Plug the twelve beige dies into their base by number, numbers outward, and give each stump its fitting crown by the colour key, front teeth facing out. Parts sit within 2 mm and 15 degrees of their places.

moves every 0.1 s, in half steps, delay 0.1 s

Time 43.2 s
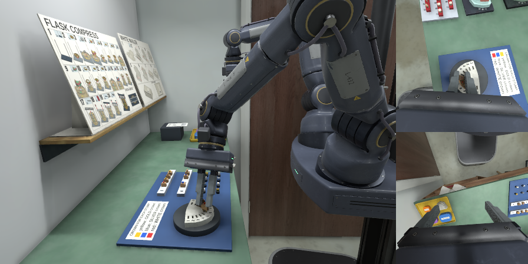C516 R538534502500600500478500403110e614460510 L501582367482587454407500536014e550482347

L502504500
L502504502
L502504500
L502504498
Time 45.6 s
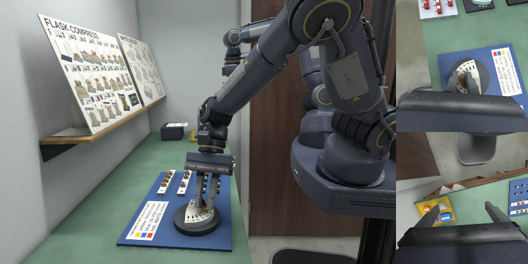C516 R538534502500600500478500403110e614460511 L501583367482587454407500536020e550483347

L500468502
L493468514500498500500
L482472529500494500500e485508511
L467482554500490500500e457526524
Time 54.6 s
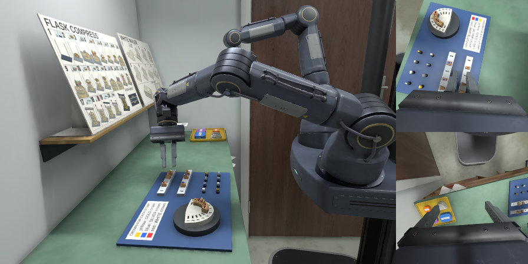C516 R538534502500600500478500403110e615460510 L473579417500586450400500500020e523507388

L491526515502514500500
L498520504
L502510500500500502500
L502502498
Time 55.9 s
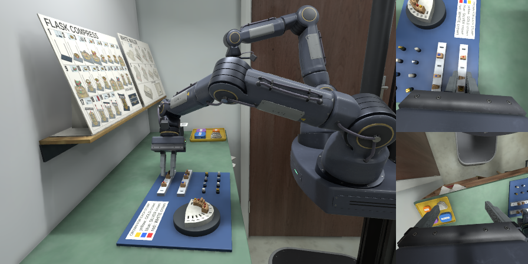C516 R538534502500600500478500403110e615460510 L471588420494587450401500511020e521512392

hold
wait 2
L502488500
L502476500
L502460500
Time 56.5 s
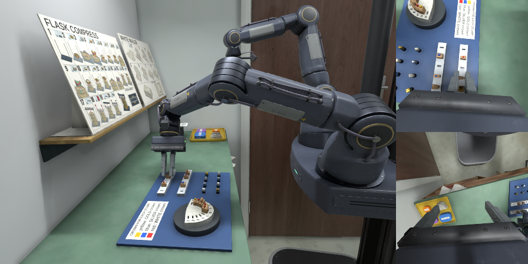C516 R538534502500600500478500403110e615460510 L471588420494587450401500511014e521511392

L502452496e508482492
L507454486500504500500e509476477
L516462471500508500500e512468461
L527468446500516500500
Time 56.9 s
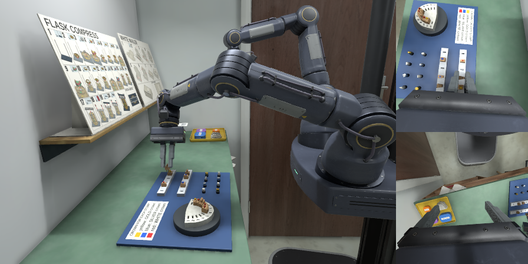C516 R538534502500600500478500403110e615460510 L472579419494587450401500513014e523507390

L536474426500524500500
L545480409500530500500
L550486401500534500500
L554490395500536498500e564444396
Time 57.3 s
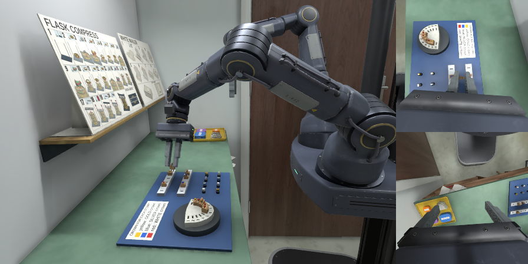C516 R538534502500600500478500403110e615460510 L478574405485586452404500528014e529495374

L554492397500534498500e573450404
L552494397500534500500e583450415
L552496397500534500500
L549500409500530498500
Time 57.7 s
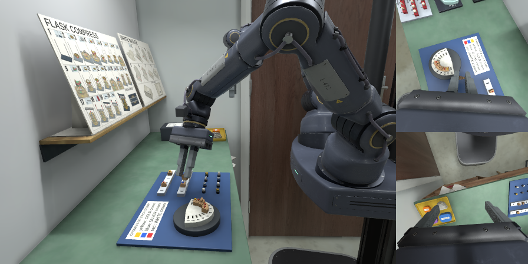C516 R538534502500600500478500403110e614460510 L489572383474586457415500552014e545483353

L544506421500526498500
L531514444500520500500
L520522465500512500500
L509530483500506500500
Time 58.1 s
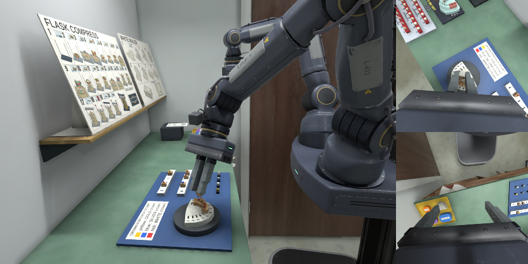C516 R538534502500600500478500403110e614460511 L498574367466587463426500568014e561475345

L504532496
L502528500
L502520502
L502510500
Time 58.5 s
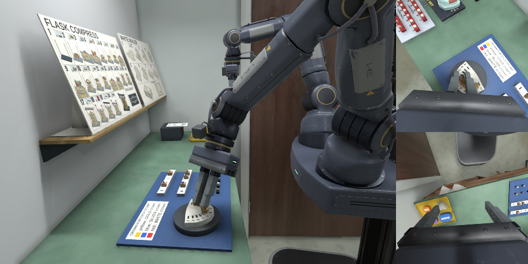C516 R538534502500600500478500403110e614460510 L499580365465587464428500569014e559478343

hold
hold
hold
L502500502
L504500504
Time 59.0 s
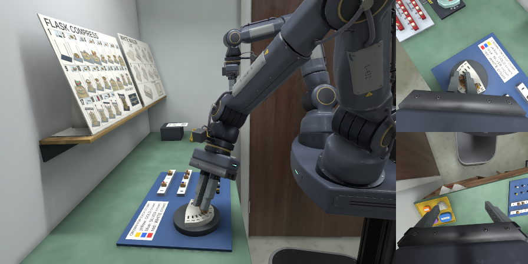C516 R538534502500600500478500403110e614460510 L499582365465587464428500569014e558478343

L504504502
L502504500
L502504502
L502504502
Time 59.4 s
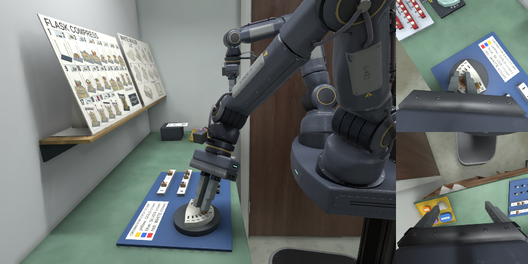C516 R538534502500600500478500403110e614460510 L499582365465587464428500569014e558479343

L502506500
L502506498
L502506498
L502508500
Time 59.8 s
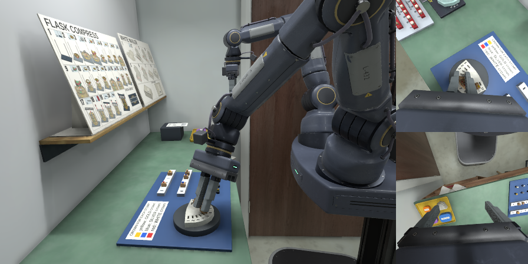C516 R538534502500600500478500403110e614460510 L499583365465586464428500570014e557479343

L502516500
L502522500
L502518500
hold
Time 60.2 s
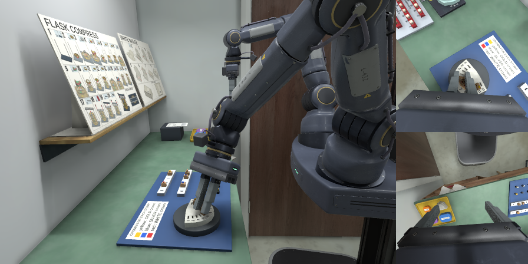C516 R538534502500600500478500403110e614460511 L499584365465586463428500569014e556480343

L502516500
Le491514490
hold
hold
L502508500502500498510
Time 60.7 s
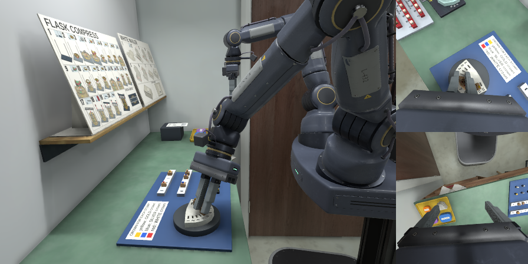C516 R538534502500600500478500403110e614460511 L499584365464586463428500569014e556481342

L502500500502500498506
L502498500
hold
hold
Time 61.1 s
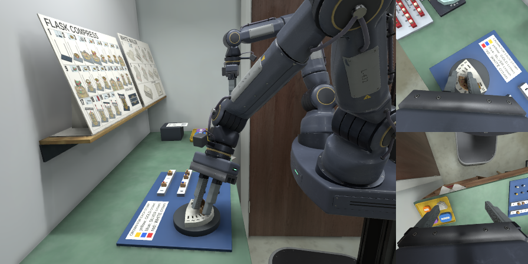C516 R538534502500600500478500403110e614461511 L499584365465587464428500569024e556481342

hold
hold
hold
L502492500
L502484500
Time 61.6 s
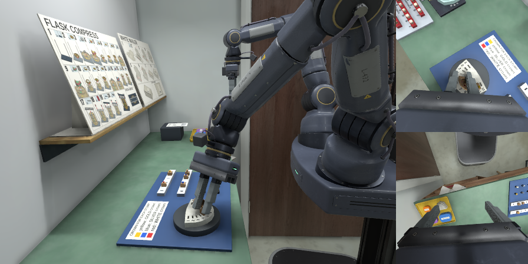C516 R538534502500600500478500403110e614460510 L499584365465587464428500569020e556480342

L500474500
L500468502500498500500
L497468516500492500500
L490474535500484500500
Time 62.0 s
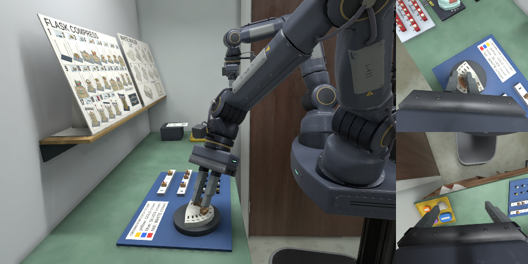C516 R538534502500600500478500403110e614460510 L499578365466587463427500568020e559478343

L479482561500472500500
L471490586500460500500
L464500608500450500500
L463508616500446500500e395566588
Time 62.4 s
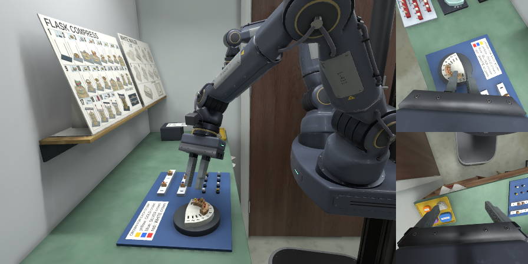C516 R538534502500600500478500403110e614460510 L493576380475587457413500550020e549481350

L464516614500448500500e407570595
L471522594500456500500e431564588
L480528567500470502500
L486530543500480502500
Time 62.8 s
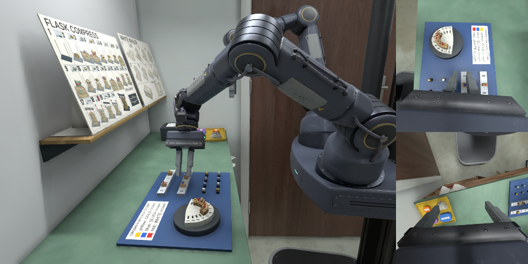C516 R538534502500600500478500403110e614461510 L486579402492587451401501517020e531495369

L495528518
L498522504
hold
hold
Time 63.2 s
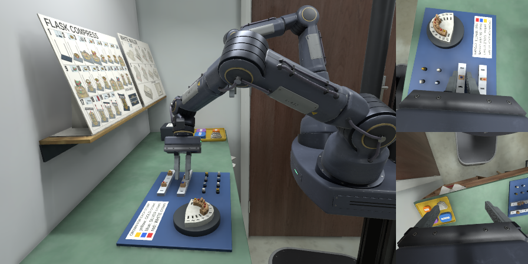C516 R538534502500600500478500403110e615461510 L485585406495587450401500511020e526500375

L502498498
hold
L502500500
L502508500
L502516500
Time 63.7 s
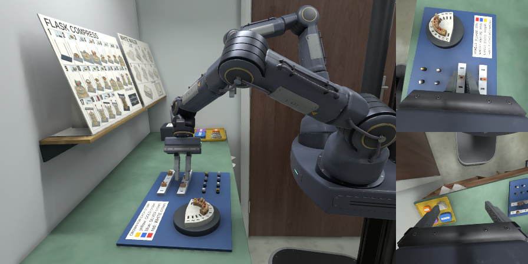C516 R538534502500600500478500403110e615461510 L485585406494587451401500511020e526501375

L502516500
L502510500500500500480
L502504498
hold
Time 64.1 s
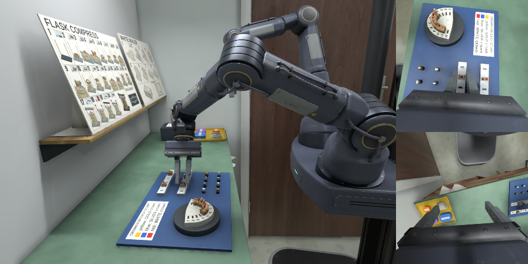C516 R538534502500600500478500403110e615461510 L485588406494587451401500511020e525502376

hold
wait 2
L502498500
L502488500
L502476500
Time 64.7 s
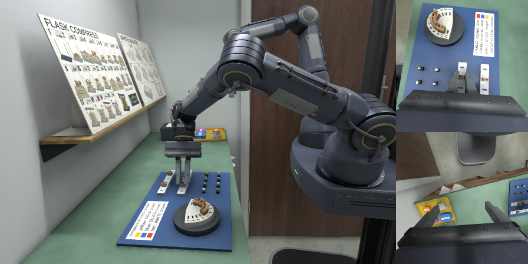C516 R538534502500600500478500403110e615461510 L485588406494587451401500511014e525502375

L502460500
L502452498500498500500
L504454492500488500500
L507462482500474500500e505494490
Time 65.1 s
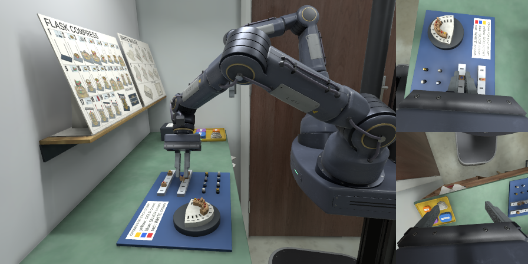C516 R538534502500600500478500403110e615461510 L485581406495587451401500511014e527498375

L514468465500452500500e503498484
L519472449500432500500e503500478
L521478439500416500500e504502470
L522486437500408500500e504506462
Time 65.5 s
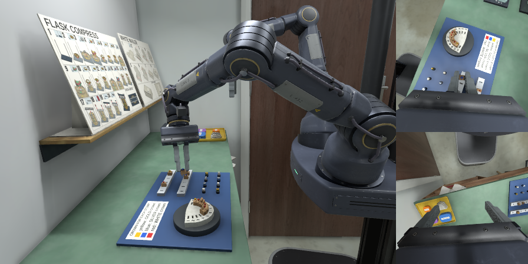C516 R538534502500600500478500403110e615461510 L487574399511587451402500478014e529497371

L524490433500402498500e507506454
L524494435500406498500e511504449
L521500443500414500500e513504449
L517504451500426500500
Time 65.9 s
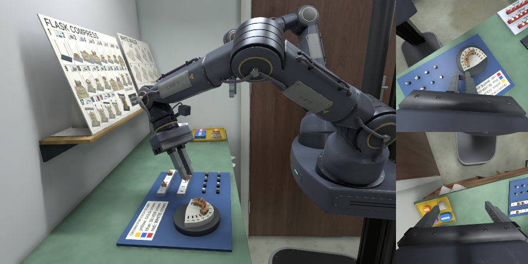C516 R538534502500600500478500403110e615460510 L492572385539587469438501422014e531497362

L512514465500448500500
L509520479500468500500
L506528492498486500500
L502532498
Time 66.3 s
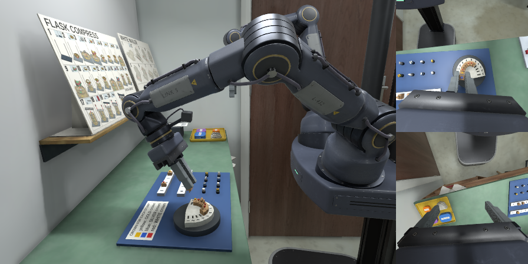C516 R538534502500600500478500403110e615460511 L494575378548587488474501403014e533498354

L502530500500500500500
L502522500
L502510500
hold
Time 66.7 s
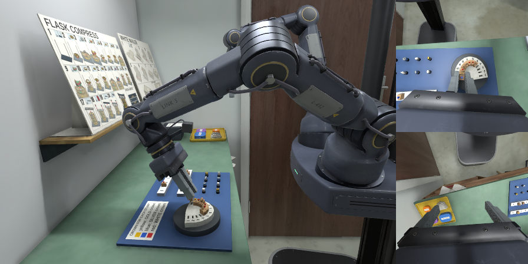C516 R538534502500600500478500403110e614460510 L494581377549586488476500403014e532501354

hold
hold
L504500500500500502500
L504500500500500504500
L504502500
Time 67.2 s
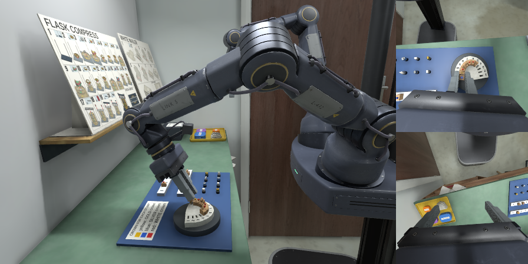C516 R538534502500600500478500403110e615460510 L494582377548587488476500403014e532500354

L502504500
L502506500
L502504500
L502506500
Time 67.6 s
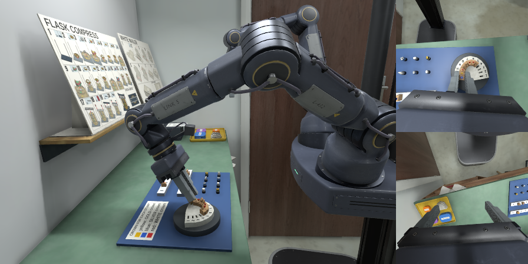C516 R538534502500600500478500403110e614460510 L495582377548587488476500403014e532500353

L500506502
L502506500
L502510500
L502516500
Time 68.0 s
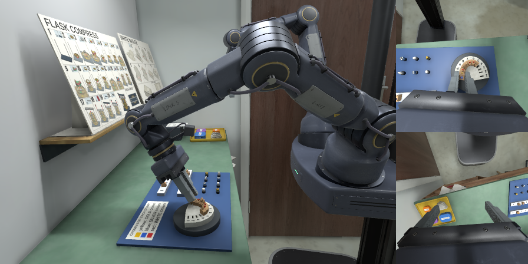C516 R538534502500600500478500403110e614460510 L495583377548587488476500403014e532501354

L502522500
L502520500
hold
hold
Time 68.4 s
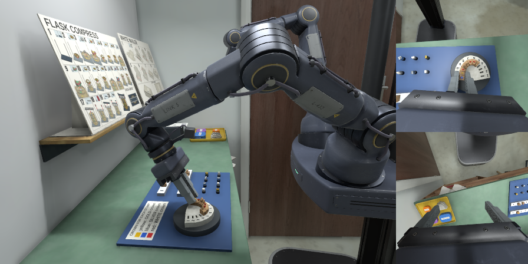C516 R538534502500600500478500403110e614460510 L495584377548587488476500403014e531501354

L502506500502500502510
L502500500502500502506
L502498500
hold
hold
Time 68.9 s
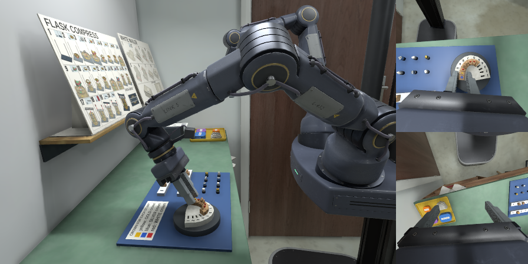C516 R538534502500600500478500403110e614461510 L495584377548587489476500403020e532501353

L502498500500500500500
hold
hold
L502490500
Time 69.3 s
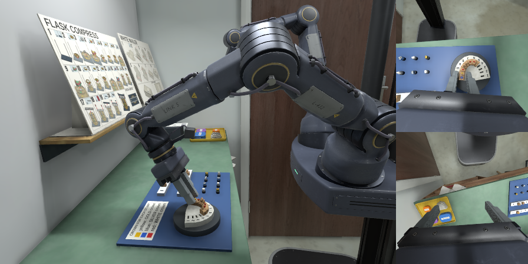C516 R538534502500600500478500403110e615460510 L495584377548587489476500403020e532501353

L502482500
L502474502
L502470504500502500500
L501470514500512500500e500494508
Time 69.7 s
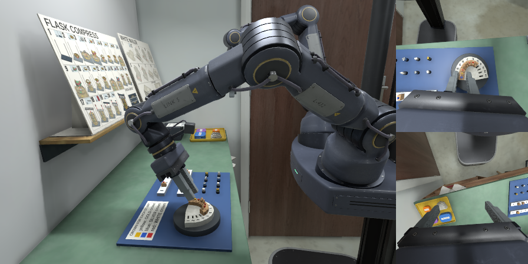C516 R538534502500600500478500403110e615460510 L495580377547587489476500403020e532499353

L498472528500524500500e493498520
L493480554500548500500e482502543
L490488579498568500500e476504563
L489496597498584500500e470508580
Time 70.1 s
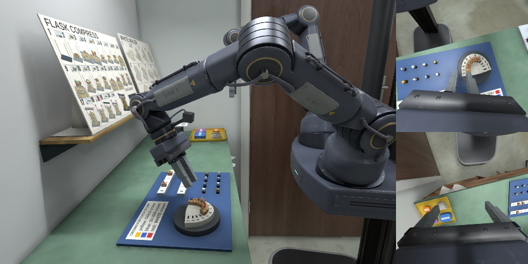C516 R538534502500600500478500403110e615461510 L493576385543587478453500412020e532498358

L486500607498594500500e475510588
L484502611500596500500
L484506609500594500500
L486510599500586500500
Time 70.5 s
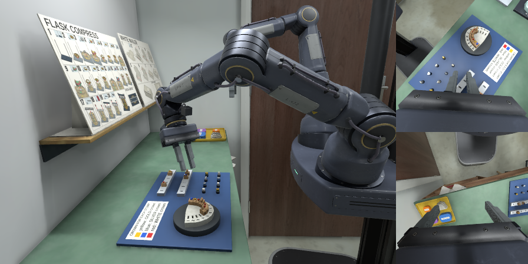C516 R538534502500600500478500403110e615461510 L490576408519587455408500461020e527500375

L487516585500574500500
L490522565500554500500
L494524538500532500500e491520525
L499524516500516502500
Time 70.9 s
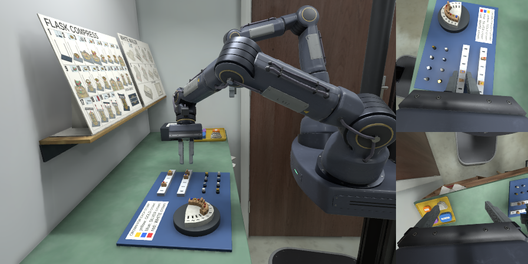C516 R538534502500600500478500403110e615461510 L487580424497587450400500507020e525501389

L502520502
L502512498
hold
hold
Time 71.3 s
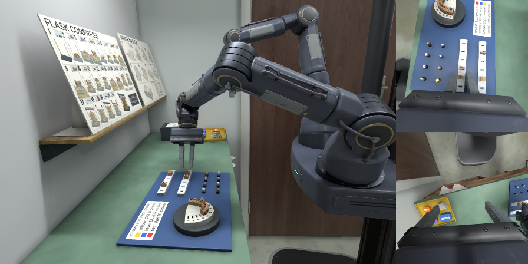C516 R538534502500600500478500403110e615461510 L487583426494586450401500511020e524504390

hold
L502512498
L502524498
L502524498
L502516498500500500480
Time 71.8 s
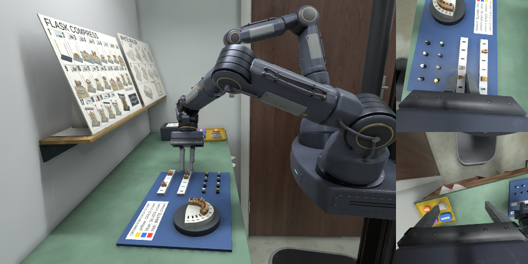C516 R538534502500600500478500403110e615461510 L487586425494587450401500511020e524505390

hold
hold
hold
hold
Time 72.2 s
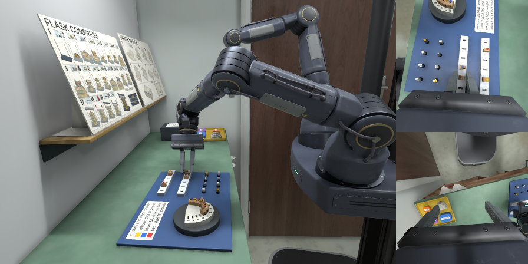C516 R538534502500600500478500403110e615461510 L487588425494587450401500511015e523506391

hold
hold
L502488500
L502476500
L502460500
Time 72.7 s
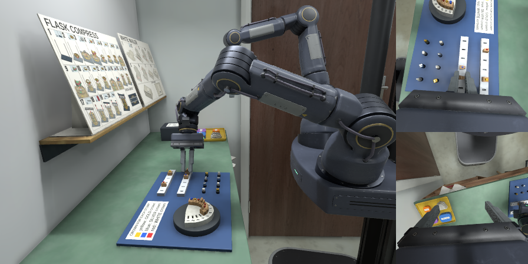C516 R538534502500600500478500403110e615461510 L487587425494586450401500511014e523506390

L502450496
L503454484500506500500
L506462468500514500500e512474461
L511470441500524500500
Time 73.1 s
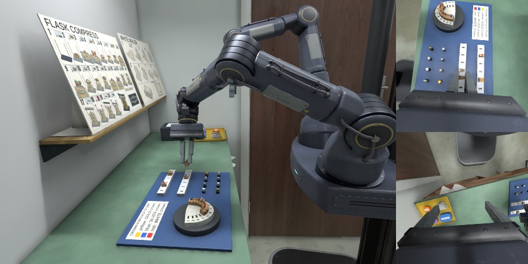C516 R538534502500600500478500403110e615461510 L487578423493587450401500514014e526501389

L513476417500534500500
L516480397500544500500
L518486389500548498500
L520488385500550498500e572450390
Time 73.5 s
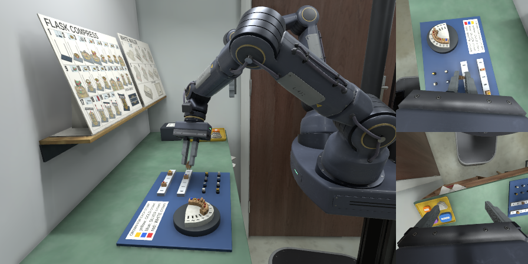C516 R538534502500600500478500403110e615461510 L490573406480587454408499540014e532491372

L520492385500550500500e582454395
L519494383500552500500
L520496389500550500500
L518500399500546500500
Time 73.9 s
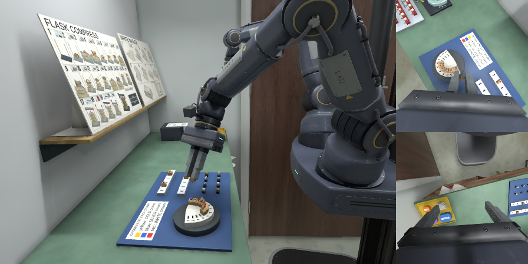C516 R538534502500600500478500403110e614460510 L494572382465587465429500570014e550480351

L517506413500540500500
L512514437500528500500
L508520463500516500500
L503528484500508500500
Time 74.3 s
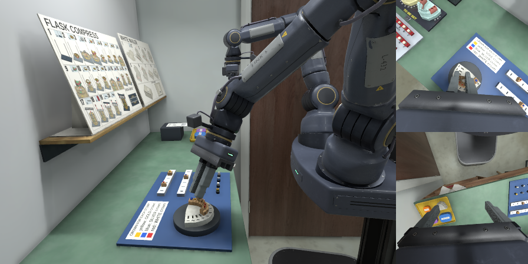C516 R538534502500600500478500403110e614461510 L497574365457587474449500586014e568473343

L502532494
L502530500
L500520502
L502510500
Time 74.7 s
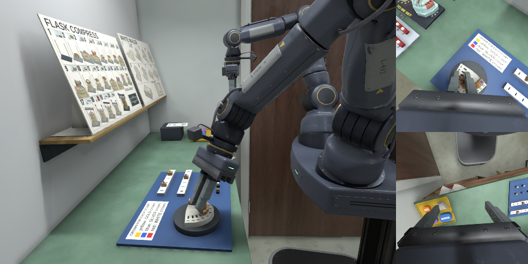C516 R538534502500600500478500403110e614461510 L497581364457587476451500587014e565476341

L502502500
hold
hold
L504500502
hold
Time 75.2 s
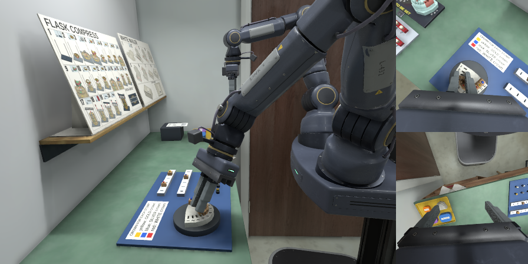C516 R538534502500600500478500403110e614460510 L497582364457587476451500587014e564477340

L504504502
L502506502
hold
L502502502
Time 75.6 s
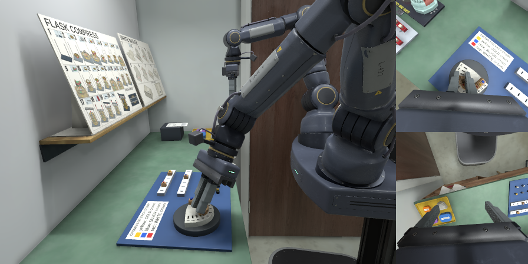C516 R538534502500600500478500403110e614460510 L497583364457587475451500587014e563477340

L502504500e496508492
L502506498
L502506500
L502508500
